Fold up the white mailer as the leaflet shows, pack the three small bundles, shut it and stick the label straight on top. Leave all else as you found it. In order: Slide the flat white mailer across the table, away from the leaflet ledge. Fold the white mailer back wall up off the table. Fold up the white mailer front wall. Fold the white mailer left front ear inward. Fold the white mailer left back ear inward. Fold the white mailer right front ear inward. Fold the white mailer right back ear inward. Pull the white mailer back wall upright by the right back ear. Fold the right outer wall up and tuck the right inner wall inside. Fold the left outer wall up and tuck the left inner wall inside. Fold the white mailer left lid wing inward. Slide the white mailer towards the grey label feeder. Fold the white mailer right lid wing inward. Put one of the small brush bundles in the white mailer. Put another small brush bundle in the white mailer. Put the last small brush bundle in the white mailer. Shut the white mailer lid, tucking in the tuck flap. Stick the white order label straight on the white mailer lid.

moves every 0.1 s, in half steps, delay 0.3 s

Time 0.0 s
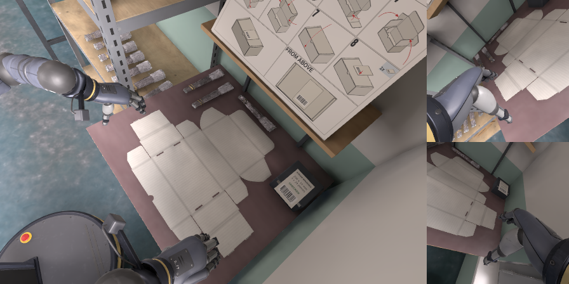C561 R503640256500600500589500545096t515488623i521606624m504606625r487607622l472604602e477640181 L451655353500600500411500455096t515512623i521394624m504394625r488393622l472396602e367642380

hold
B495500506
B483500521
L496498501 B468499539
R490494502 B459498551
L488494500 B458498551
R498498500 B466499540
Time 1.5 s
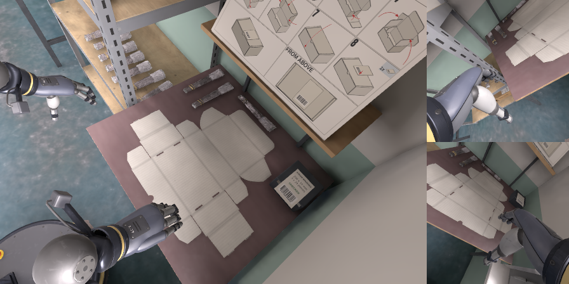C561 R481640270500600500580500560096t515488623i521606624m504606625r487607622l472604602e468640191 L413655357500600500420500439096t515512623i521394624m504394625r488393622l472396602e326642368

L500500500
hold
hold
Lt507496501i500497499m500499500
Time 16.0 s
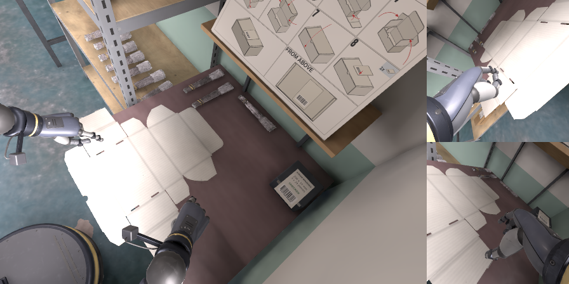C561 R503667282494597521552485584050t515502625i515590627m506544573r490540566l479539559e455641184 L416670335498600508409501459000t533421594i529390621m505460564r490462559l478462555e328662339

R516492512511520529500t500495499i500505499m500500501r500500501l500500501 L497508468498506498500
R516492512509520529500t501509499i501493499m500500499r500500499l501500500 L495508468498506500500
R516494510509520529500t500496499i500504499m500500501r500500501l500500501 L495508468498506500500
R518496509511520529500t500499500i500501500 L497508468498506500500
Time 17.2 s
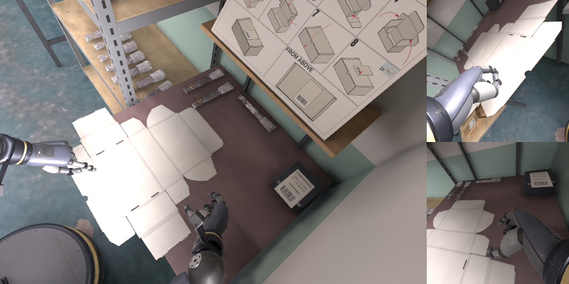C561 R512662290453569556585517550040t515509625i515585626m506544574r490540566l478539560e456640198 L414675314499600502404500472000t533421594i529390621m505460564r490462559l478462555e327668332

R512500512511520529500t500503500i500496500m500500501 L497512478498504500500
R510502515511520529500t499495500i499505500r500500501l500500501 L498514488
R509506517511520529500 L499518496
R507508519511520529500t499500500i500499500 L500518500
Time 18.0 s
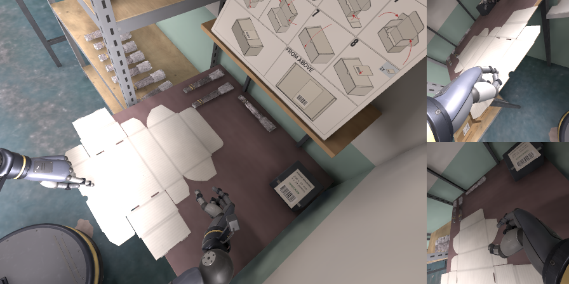C561 R517661297450536579582549529029t515516624i515577625m506544574r490540566l479539560e455640205 L413681305500600500403500477000t533421594i529390621m505460564r490462559l478462555e325671328

R507508519511520529500t501508499i501491499m500500499r500500499 L500520500
R507508519511520529500t500502500i500498500m501500500r500500499 L500520500
R505510519509520529500t501510498i501491498m501500499l500500499 L500520500
R505508517508520527500t499498501i499502501m500500501l499500500 L500518500
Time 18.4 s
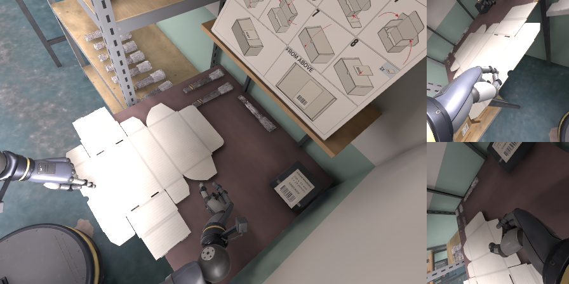C561 R519662302457520588573564521025t515519624i515574625m506544574r490540566l479539559e454642209 L413684305500600500403500477000t533421594i529390621m505460564r490462559l478462555e323671328

R502506514507516521500t500505499i500495499m500500499 L500514500
R501504508506510513500t499497501i499503501m500500501l500500501 L500508500
R501500504503504506500 L500504500
Li499501500
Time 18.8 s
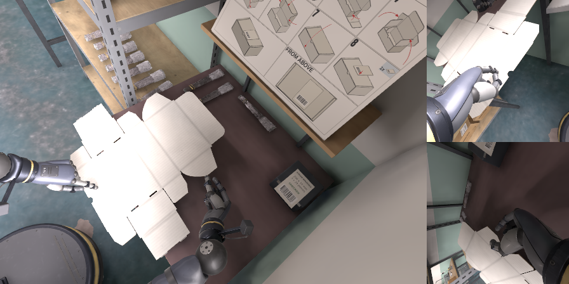C561 R521663306470503595560579516015t515526624i516568625m506543574r490540566l479539559e452644213 L413689305500600500403500477000t533421594i529389621m505460564r490462559l478462555e320672327

hold
R500500500 Li499502500
R498500502t500501500
R490498514t500505499i500495499m500500499l500500499e500500498
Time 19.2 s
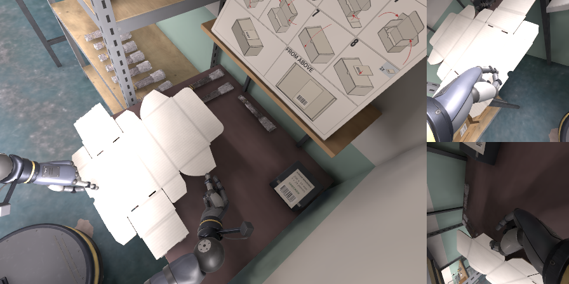C561 R521663307473500596557581516017t515524624i515569625m506543574r490540566l479539560e451644213 L414690305500600500403500477000t533421594i529389621m505460564r490462559l478462555e320672327

R480494525t500504500i500497500m499500500l501500500 Li500502501
R476492530500500498500t500503500i500497500
R476494530t501507499i501494499m500500498r500501498l500500498 Li500502501
R485498521t500501500i500498500m500501500r500500501l499500500 Li500501500
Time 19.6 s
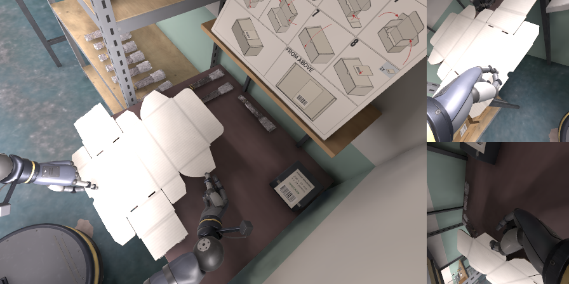C561 R520663308473500596557581516015t515525624i515569625m506543574r490540566l479539560e451644213 L414690305500600500403500477000t533421594i528390621m505460564r490462559l478462555e320672327

R495500507t500506499i500494499m500500499r500500499l500500499
Rt499496501i499502501m500500502r500500501l500500501
Rt500501501i500498501
Rt500502501i500497501 Li500499500
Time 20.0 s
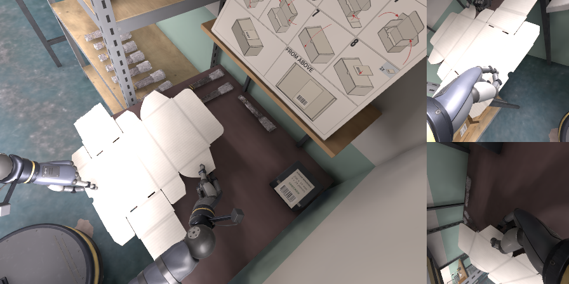C561 R516662314473501596557580516007t516531624i516563625m506543573r490540565l479539558e450645214 L413690305500600500403500477000t533421594i529392622m505460564r490462559l478462555e320672327

Rt500505500i500494500
Rt500506500i501493500
Rt500505500i501493500
Rt500505500i501493500
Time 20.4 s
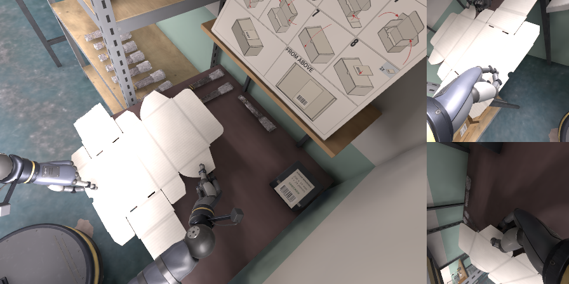C561 R516662314473501596557580516004t515533625i516561626m506543574r490540566l478539559e450645214 L413690305500600500403500477000t533421594i529392621m505460564r490462559l478462555e320672327

Rt500505500i501494499
Rt500502499 Li500499500
Rt500508497i501492497m500500498r500500499l501500499
Rt501514495i502487495m500500497r500500497l501500497 Li500498500
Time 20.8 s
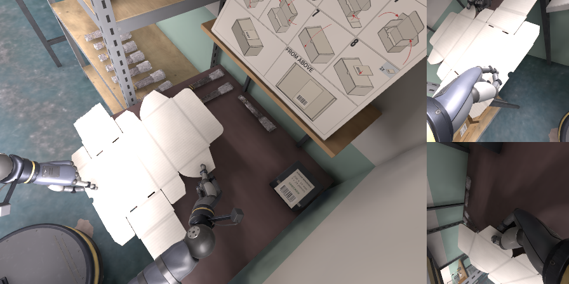C561 R516662314473501596557580516000t515538625i516554626m506543575r490540566l478539559e450645214 L413690305500600500403500477000t533421594i529391621m505460564r490462559l478462555e320672327

Rt501517494i502486495m500500497
Ri502489495m500500497r500500497l501500497
Rt501516494m500500497r500500497l501500498 L504480499i500498499
Rt501516494i502488495m500500497l500500498 L508446501500498500500i500499499
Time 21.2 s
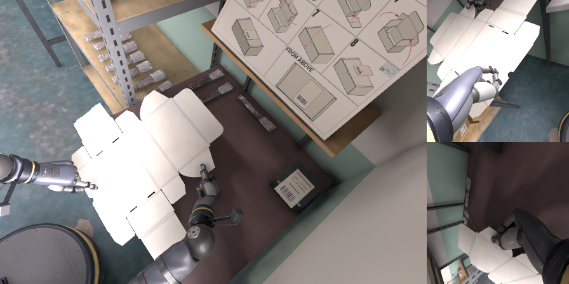C561 R516662314473501596557580516000t516537625i517550625m506543572r490540564l479539557e450645214 L413690305500600500403500477000t533421594i529391622m505460564r490462559l478462555e320672327

Ri503486494m500500497r500500497l500500498 L531438505500488500500
L558454511500474500500i500501500
Rt500513495m500500497r500501497l500501498 L575470516500466500500
L580476520500466500500e589478488
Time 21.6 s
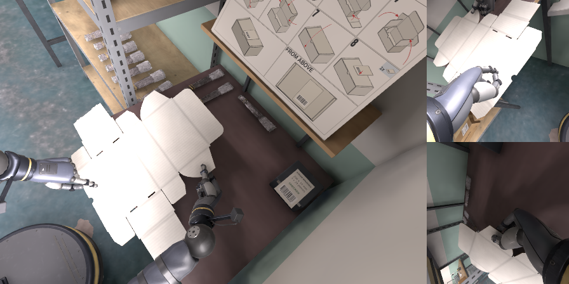C561 R516662314473501596557580516000t516539624i517553626m506543568r491540560l479539554e450645214 L416681306500600500404500474000t533421594i529389621m505460564r490462559l478462555e328671327

Rm500500497l500501498 L578480520500466500500e584462507
R500498500502498498500m500501498r499501499 L578482520500464500500e581450514
L559500517500472500500e554462508
R500500498501498496500 L530528509502486498500e514490500
